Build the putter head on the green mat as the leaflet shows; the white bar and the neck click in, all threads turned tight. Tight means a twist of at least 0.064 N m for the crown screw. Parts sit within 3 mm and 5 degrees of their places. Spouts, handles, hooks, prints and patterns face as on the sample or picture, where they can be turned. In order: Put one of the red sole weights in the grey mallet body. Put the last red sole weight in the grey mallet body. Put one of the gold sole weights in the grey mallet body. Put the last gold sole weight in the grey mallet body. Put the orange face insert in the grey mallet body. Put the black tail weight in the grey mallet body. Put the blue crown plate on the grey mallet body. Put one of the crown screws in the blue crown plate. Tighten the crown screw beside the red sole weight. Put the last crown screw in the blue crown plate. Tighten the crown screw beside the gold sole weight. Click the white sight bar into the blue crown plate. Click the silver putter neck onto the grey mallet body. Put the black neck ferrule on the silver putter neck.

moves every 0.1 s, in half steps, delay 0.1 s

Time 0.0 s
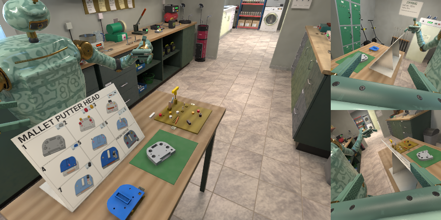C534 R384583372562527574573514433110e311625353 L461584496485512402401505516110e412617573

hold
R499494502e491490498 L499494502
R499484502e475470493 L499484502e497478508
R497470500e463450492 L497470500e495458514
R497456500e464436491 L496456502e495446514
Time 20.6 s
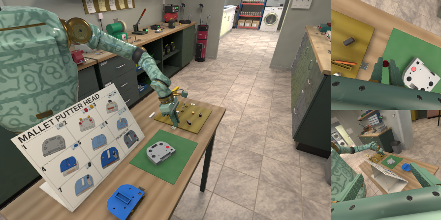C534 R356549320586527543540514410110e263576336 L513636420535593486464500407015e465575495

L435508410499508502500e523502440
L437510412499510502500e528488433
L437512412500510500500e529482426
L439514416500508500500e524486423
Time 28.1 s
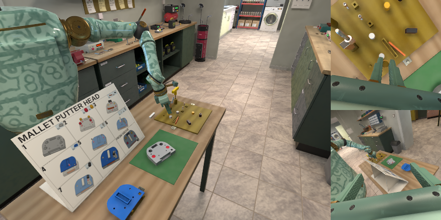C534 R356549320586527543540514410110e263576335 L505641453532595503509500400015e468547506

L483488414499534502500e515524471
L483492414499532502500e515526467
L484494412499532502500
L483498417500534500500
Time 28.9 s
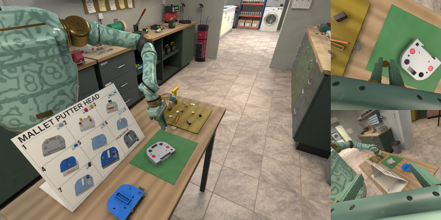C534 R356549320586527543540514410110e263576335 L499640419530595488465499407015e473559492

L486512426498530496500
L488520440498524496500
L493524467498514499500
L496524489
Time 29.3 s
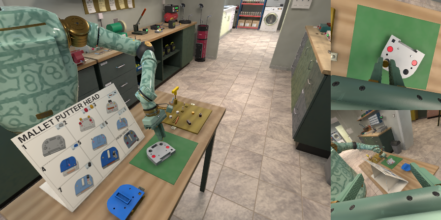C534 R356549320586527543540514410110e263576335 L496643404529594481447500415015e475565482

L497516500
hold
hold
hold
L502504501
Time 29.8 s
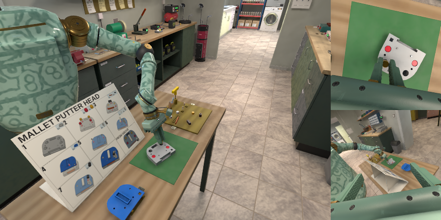C534 R356549320586527543540514410110e263576335 L496646404529594481446499416015e474567481

L502508501
L500508500
L500506500501498498500
L500508500
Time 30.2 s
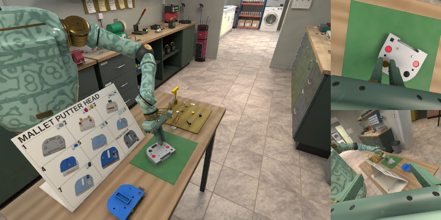C534 R356549320586527543540514410110e263576335 L496648404529594481446499416015e474568480

L500510500
hold
hold
hold
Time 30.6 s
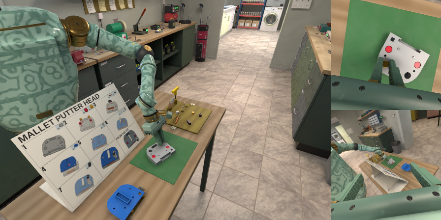C534 R356549320586527543540514410110e263576335 L496649403530594482447500415015e474569479

L500500500500500500510
L500500500500500500509
hold
hold
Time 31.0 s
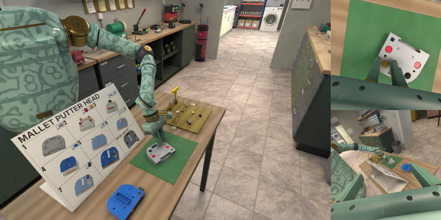C534 R356549320586527543540514410110e263576335 L496649403530594482447500415024e474569479

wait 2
L499484502
L502468507500500500506
L523462530
L544466558500498500500
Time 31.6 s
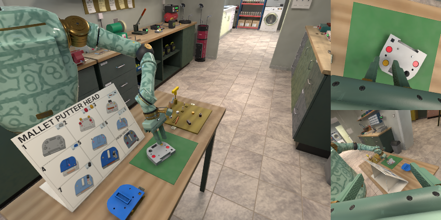C534 R356549320586527543540514410110e263576335 L497645404530594481447500415030e474567481

L557472581
L562478590500496500500
L564484591498496499500
L565488592498496499500
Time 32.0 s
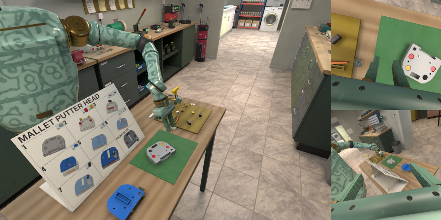C534 R356549320586527543540514410110e263576335 L509640421530594482449500414030e473559492

L567490591500496500500
L565496592500496500500
L565500592
L565502592500496500500
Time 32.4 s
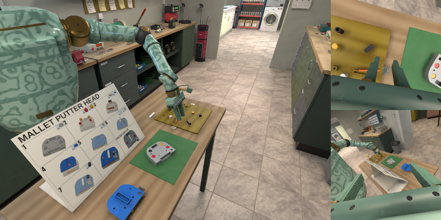C534 R356549320586527543540514410110e263576336 L522638441531593482451500413030e471551501

L565506592
L564510591500496500500
L562514587500496497500
L555518577
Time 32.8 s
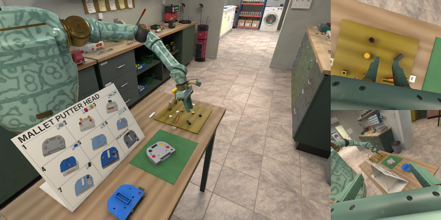C534 R356549320586527543540514410110e263576336 L536640461531593483453499412030e469549504

L532526550500498500500
L511530518
L500522503
hold
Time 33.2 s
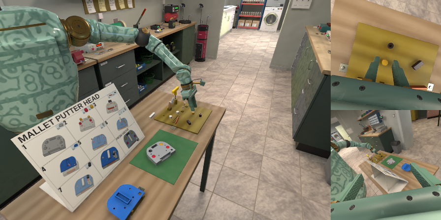C534 R356549320586527543540514410110e263576336 L542645469532593483454499411030e470553502

hold
hold
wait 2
L498500499
hold
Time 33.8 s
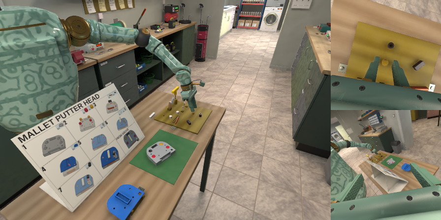C534 R356549320586527543540514410110e263576335 L542646469532593483454500411030e470554502

hold
hold
L500510500
L500522500
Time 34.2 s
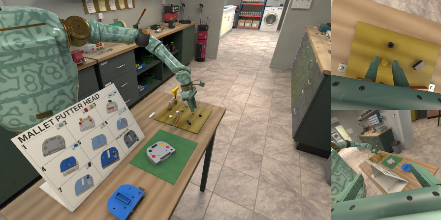C534 R356549320586527543540514410110e263576335 L542646469532593483454500411030e470554502

L498524499
L498518499500500497500
L500510500
L499504502500500500500
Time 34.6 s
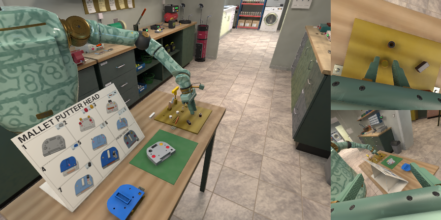C534 R356549320586527543540514410110e263576335 L542651469533593483454500411030e470557500

hold
hold
hold
L500498500500500500482
hold
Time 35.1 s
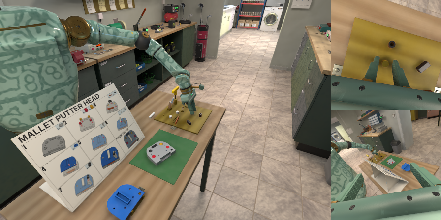C534 R356549320586527543540514410110e263576335 L542651469533593483454500411030e470557500

L500500500
hold
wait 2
L500486500
L496472495
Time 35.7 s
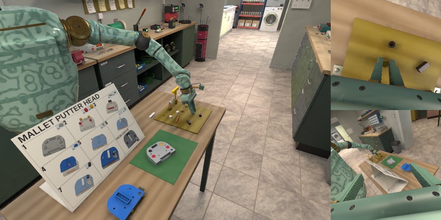C534 R356549320586527543540514410110e263576335 L542651469533593483455500411016e470557500

L481462475500502500500
L462462451500504500500
L446470432500506500500
L438480420500508500500
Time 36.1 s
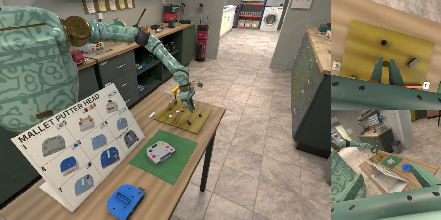C534 R356549320586527543540514410110e263576335 L538644464533593483453500412016e470551503

L434484415500508500500
L434486415499508502500
L436488416499508502500
L434490415500508500500e510510480
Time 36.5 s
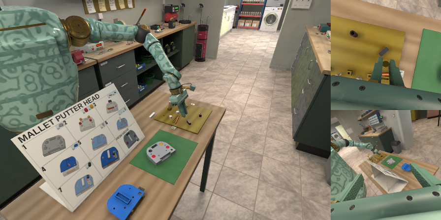C534 R356549320586527543540514410110e263576335 L525641446532593481449500414016e470550503

L434492415500508500500
L435494413500508500500
L433498416499508502500
L433500416499508502500
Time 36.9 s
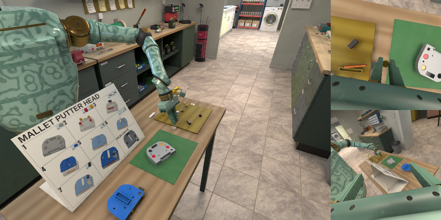C534 R356549320586527543540514410110e263576335 L511639428530593480444500417016e472553498

L433502416500508500500
L434504415500508500500
L436506416500508500500
L435508418500508500500
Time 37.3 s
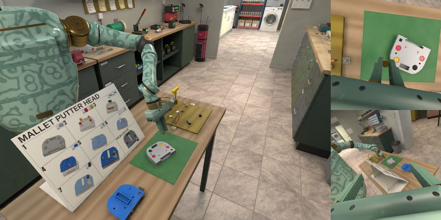C534 R356549320586527543540514410110e263576335 L497639410529593478439500421016e474561489

L440512427500506500500
L453518439499506502500
L472526464
L488526489
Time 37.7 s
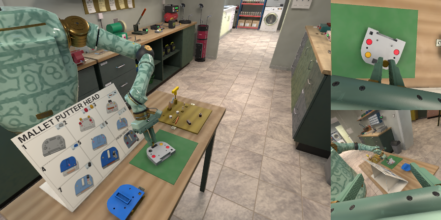C534 R356549320586527543540514410110e263576335 L485642394528593477435500424016e474569476

L499518502
hold
hold
hold
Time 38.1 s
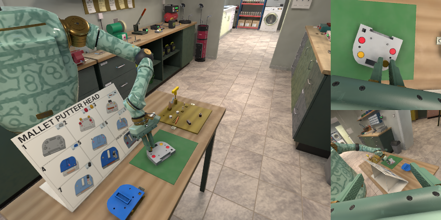C534 R356549320586527543540514410110e263576335 L484646393527593476435499424016e474572474

L497504500501500498500
L497508500
L499508502
L499506502
L499508502
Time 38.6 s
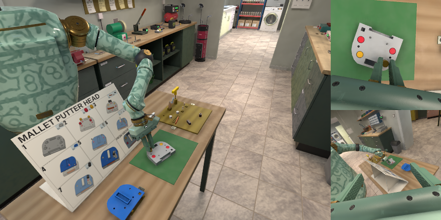C534 R356549320586527543540514410110e263576335 L484648393528593476435500424016e473573474

L500510500
L500508500
hold
hold
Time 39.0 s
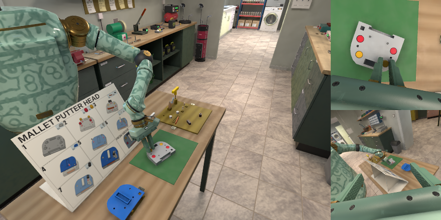C534 R356549320586527543540514410110e263576335 L484649393528593477435500424016e473573473

L500498500500500500510
L500500500500500500509
hold
hold
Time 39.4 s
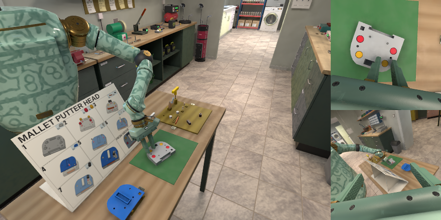C534 R356549320586527543540514410110e263576335 L484649393528593477435500424025e473573473

L499498502
hold
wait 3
L500486500
L502472504502502501492e509478504
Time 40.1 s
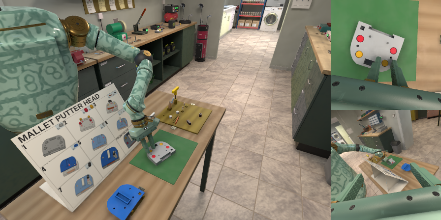C534 R356549320586527543540514410110e263576335 L484648393528593477435500424025e473573473

L513464522506512499500
L526466545511524498500
L536474562516532502500
L541482569518538503500
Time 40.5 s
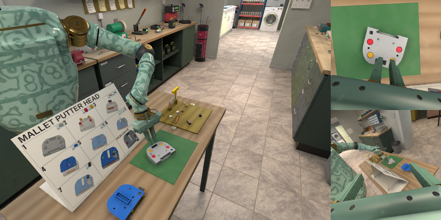C534 R356549320586527543540514410110e263576336 L487642399526594479426505433017e475567477

L541486571518540503500
L540488573516540502500
L540492573515540504500
L541494574515542504500
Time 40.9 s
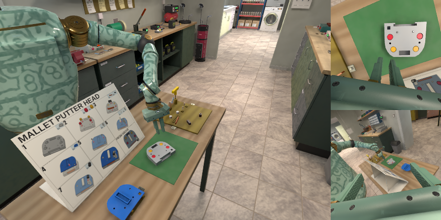C534 R356549320586527543540514410110e263576336 L496640414518597484410510457017e475558487

L541496574515542504500
L541498574514542505500
L540502573514542505500
L540506573512542507500
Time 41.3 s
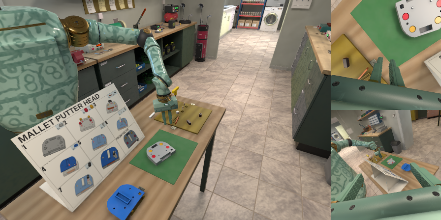C534 R356549320586527543540514410110e263576336 L504639430511599490401510487017e474553494

L540508573512542507500
L541508571511542508500
L538514569510540507500
L532520560508534506500
